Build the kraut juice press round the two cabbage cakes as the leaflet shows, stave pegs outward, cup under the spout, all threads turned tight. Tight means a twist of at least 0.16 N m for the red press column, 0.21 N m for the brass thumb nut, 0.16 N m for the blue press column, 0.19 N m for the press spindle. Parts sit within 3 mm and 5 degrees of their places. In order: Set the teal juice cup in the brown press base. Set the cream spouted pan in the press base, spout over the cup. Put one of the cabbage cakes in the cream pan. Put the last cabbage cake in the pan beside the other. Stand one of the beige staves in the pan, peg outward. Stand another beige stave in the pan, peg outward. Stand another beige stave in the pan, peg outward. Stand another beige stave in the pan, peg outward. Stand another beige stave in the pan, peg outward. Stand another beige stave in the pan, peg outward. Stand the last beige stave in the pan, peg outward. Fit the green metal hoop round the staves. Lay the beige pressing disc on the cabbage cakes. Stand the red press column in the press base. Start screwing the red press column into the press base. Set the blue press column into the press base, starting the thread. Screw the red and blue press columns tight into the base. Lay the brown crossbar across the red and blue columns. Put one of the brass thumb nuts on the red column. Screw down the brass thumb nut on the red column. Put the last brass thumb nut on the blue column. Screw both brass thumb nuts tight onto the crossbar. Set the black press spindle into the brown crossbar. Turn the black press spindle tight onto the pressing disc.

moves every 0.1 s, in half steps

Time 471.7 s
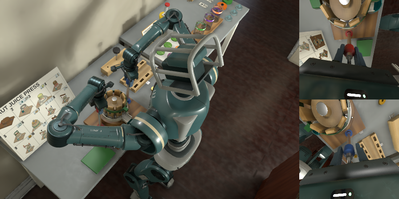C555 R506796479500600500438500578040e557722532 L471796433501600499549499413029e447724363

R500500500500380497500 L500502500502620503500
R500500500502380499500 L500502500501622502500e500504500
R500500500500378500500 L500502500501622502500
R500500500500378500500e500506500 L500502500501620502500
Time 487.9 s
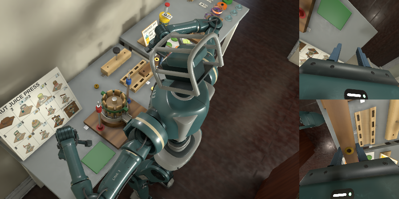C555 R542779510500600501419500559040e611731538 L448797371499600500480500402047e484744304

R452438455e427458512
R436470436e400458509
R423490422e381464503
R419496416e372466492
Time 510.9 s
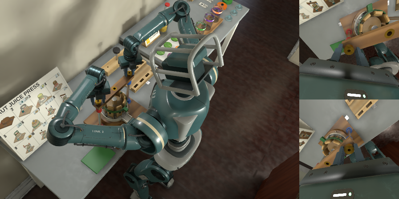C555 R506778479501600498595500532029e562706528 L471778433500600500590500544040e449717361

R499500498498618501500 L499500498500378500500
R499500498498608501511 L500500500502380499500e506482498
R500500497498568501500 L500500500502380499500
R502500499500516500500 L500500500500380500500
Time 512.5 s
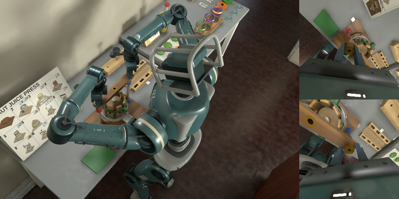C555 R506778479502600501467500594040e560714531 L471778433500600500504500600029e450713361

R500500500500380500500 L500500500498620501500
R500502500500380500500 L500500500498620501500
R500502500499378498500 L500500500500622503500e496512501
R501500502500380500500 L500500500500620503500
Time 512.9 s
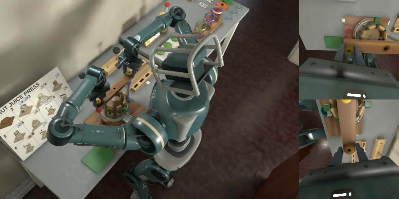C555 R506778479500600501410500544040e559719532 L471778433501600500573500569029e449716361

R500500500500380500500e500512503 L500500500500620503500
R500500500502380499500 L499500498498622501500
R500500500502380499500 L499500498498622501500e498510504
R500500500500380497500 L500500500500620503500
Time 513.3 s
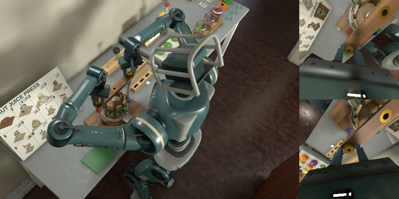C555 R506778479499600501413500450040e559722533 L471778433501600500597499477029e448719361

R500500500500380497500 L500500500500620503500
R500500500499380498500e500514503 L498500501500620503500e497512502
R500500500499380498500 L498500501500620503500
R500500500500380500500 L500500500500620503500e498506497
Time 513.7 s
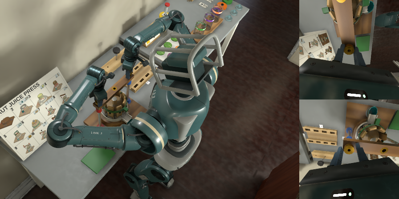C555 R506778479500600500473500404040e559726534 L471778433500600500554500416029e447722362

R500500500502380499500 L500500500501620502500
R500500500502388499479 L500500500500620500500
R500500500500430500500 L498500501498622501500
R500502500500482500500 L500500500498622501500e498506501
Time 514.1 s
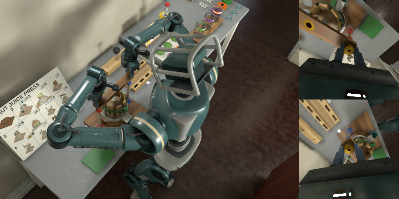C555 R506777479499600500554500416030e558729534 L471778433500600500459500409029e447725362

R500500500500546500500e502488499 L500500500500620503500
R500500500500594500500 L499500498500620503500
R500500500500616500500 L500500500498620501500
R500500500500620500500e500484497 L498500501498612501511
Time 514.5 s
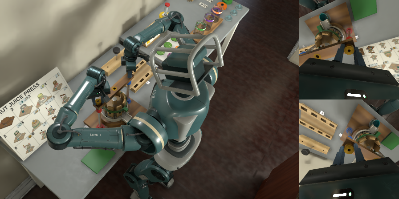C555 R506778479500600500502500400029e559727534 L471778433501600501404501473029e447727361

R500500500500620503500 L500500500500570503500
R500500500500612503500 L500500500500526503500
R500500500500572500500
R500500500500528500500
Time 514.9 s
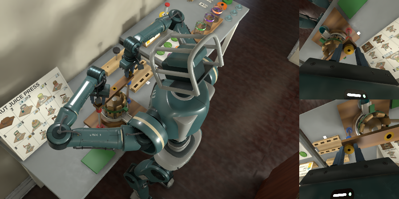C555 R506778479500600500434500425029e559724533 L471778433500600500400500504040e446728362

hold
hold
hold
hold
R500500500500548500500e500488497 L500500500502450499500
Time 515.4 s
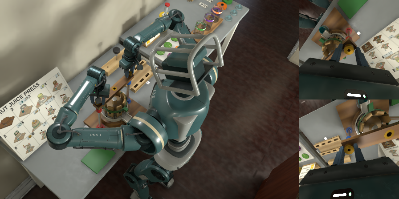C555 R506778479500600500433500426029e559724533 L471778433500600500400500504040e446728362

R500500500500598500500 L500500500502402499500
R500500500500618503500 L500500500500382497500e503484498
R500500500500620503500e505480496 L500500500500380497500
R500500500500620503500 L500500500500380500500
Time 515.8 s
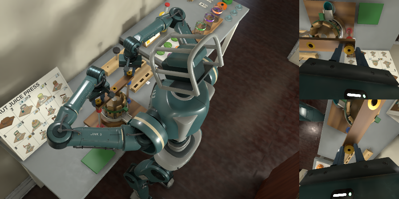C555 R506778479500600500400500505029e560720533 L471778433500600500434500425040e447725361

R499500498500620503500 L502500499500380500500
R500500500500620503500 L500500500502380499500
R500500500500620503500e504478495 L500500500502380499500e503488498
R499500498501620502500 L499500498502378499500
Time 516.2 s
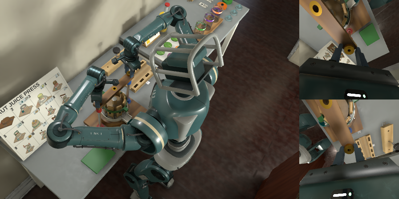C555 R506778479501600500432501573029e560717532 L471778433500600500505500400040e447723361

R499500498501620502500 L500500500502380499500
R500500500501622502500e505478494 L500500500502380499500e504486499
R500500500501620502500 L500500500502380499500
R500500500501620502500 L500500500500380500500
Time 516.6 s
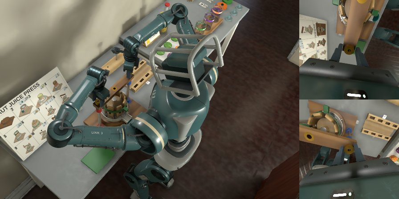C555 R506778479501600499523500597029e561713530 L471778433500600500586500449040e448720361

R499500498501622502500e503474490 L500500500500378497500e503486500
R499500498501620502500 L500500500502380499500
R500500497501618502500 L499500498502380499500
R500500497501620502500 L502500499500380500500e504486502
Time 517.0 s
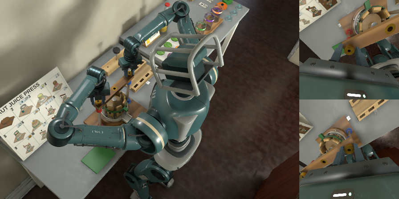C555 R506778479500600500585500553029e561708529 L471778433500600500597500523040e449718361

R499500498498620501500e504470485 L500500500500380500500
R500500497498622501500 L500500500502380499500
R499500498498612501511 L500500500502380499500e506482498
R499500498498570501500 L500500500502380499500
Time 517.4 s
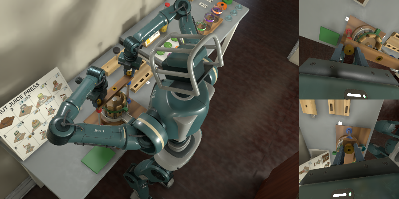C555 R506778479500600499593500464033e562702526 L471778433500600500534500594040e450715361

R500500497501516502500 L500498500500380500500
R502500499500454500500 L500500500500378497500
R500500500500406500500 L500500500500378497500e507480500
R498500501500384500500 L500500500500380500500
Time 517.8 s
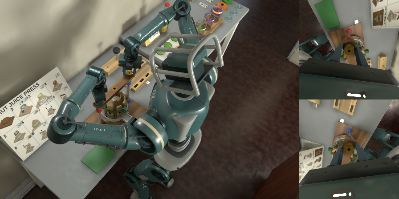C555 R506778479500600500600500504040e562704527 L471778433501600500449500586040e451711361

R501500502502380499500 L500500500500390500479
R500500503502380499500 L500500500500430500500
R498500501500380500500e497522510 L500500500500482500500
R500500500500380500500 L500500500500546500500
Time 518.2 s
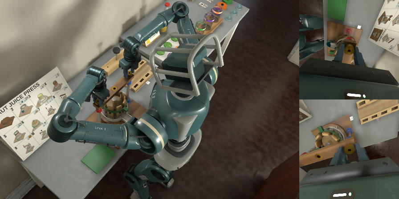C555 R506778479500600500560500580040e561709529 L471778433500600500422500563029e452709361

R502500499502380499500 L500500500500594500500
R500502500502380499500 L500500500500616500500e496516501
R500500500500380497500 L500500500498620501500
R501500502499380498500e499518506 L500500500498620501500
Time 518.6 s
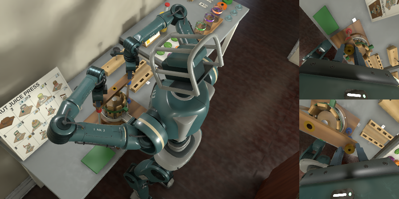C555 R506778479501600500477500597040e560714531 L471778433500600500494500600029e451712361

R498500501500380500500 L500500500498620501500
R500500500500380500500 L500500500500620503500e496512501
R500500500502380499500 L500500500500620503500
R500500500500380500500 L500500500498620501500
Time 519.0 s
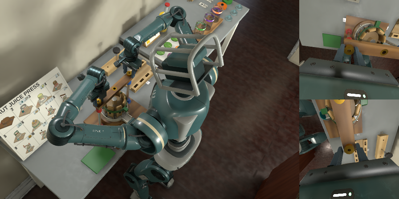C555 R506778479500600500416500554040e560718532 L471778433500600500564500576029e449716361

R500502500500378500500e498516504 L500500500498622501500e496512501
R501502502500380497500 L500500500498620501500
R500500500502380499500 L499500498500620503500
R500500500500380500500 L499500498500620503500
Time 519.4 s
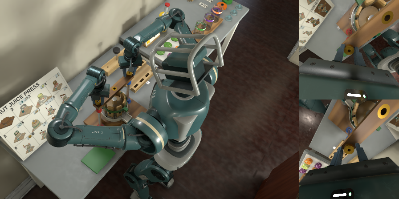C555 R506778479499600500409500459040e559722533 L471778433501600500599499488029e448719361

R500500500500380500500 L500500500500620503500e498508501
R500500500502380499500e498510501 L500500500500620503500
R500500500502380499500 L498500501500622503500
R500500500500380497500 L498500501500622503500
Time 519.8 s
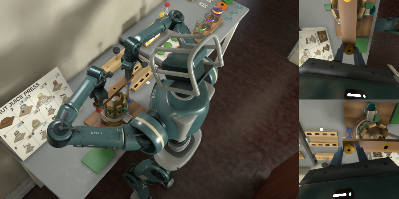C555 R506778479499600500473500404040e559725533 L471778433500600500554500416029e448721361

R500500500500380497500 L498500501500620503500e497510500
R500500500502378499500 L500500500501620502500
R500500500500388500479e497510500 L500500500500620500500
R500500500500430500500 L500500500498622501500
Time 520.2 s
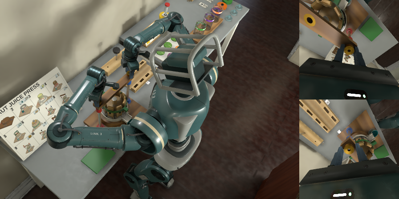C555 R506778479500600500552500414034e558728534 L471778433500600500469500405029e447724361

R500500500500484500500 L500500500498620501500e497508500
R500502500500546500500 L499500498498620501500
R500502500500594500500 L500500500498620501500
R500502500500616500500e503484498 L498500501500620503500e497510502
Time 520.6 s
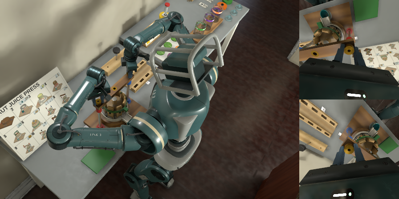C555 R506778479500600500513500401029e558728534 L471779433501600500407501463029e447727361

R500502500500620500500 L498500501500614503511
R500502500500620503500 L499500498500570503500
R500502500500620503500e503484498 L500500500498518501500
R500502500498620501500 L500500500500454500500e502490499
